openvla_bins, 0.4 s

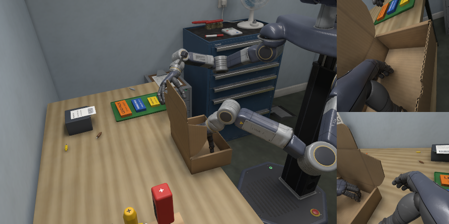R 26 -63 1112, 32 93 -20, -91 24 -34, 89, tips 15 -5 125, 21 98 125, 4 99 125, -13 99 122, -28 100 105. L 129 143 989, 7 85 53, 86 21 -46, 88, tips 15 5 124, 21 -98 126, 4 -98 124, -12 -99 122, -27 -96 107. Base. Camera 1480, -6 -84 -54

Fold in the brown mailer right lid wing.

113 140 115 106 155 127 236 128 128 128 128 128 128 128 128 128 128 128 128 128 128 128 128 130 129 128 128 128 236 128 128 128 128 128 128 128 128 128 128 128 128 128 128 128 128 128 128
